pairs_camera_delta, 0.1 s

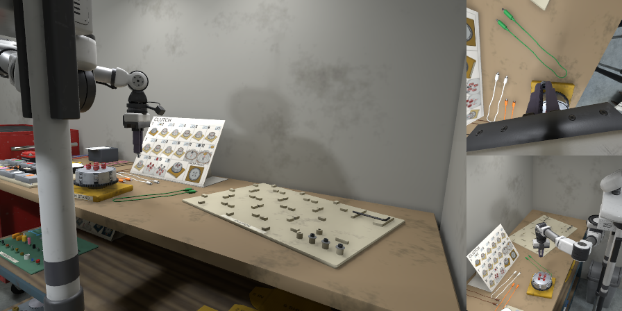R -323 -22 998, -4 99 14, -5 14 -99, 8. Base. Camera 299, 4 -99 -14

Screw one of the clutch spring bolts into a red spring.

position x=-53 y=-3 z=+8 rotation rx=+0.3 ry=-8.9 rz=-1.3 grip=-8 | base forward=+0 left=+0 turn_left=+0.0
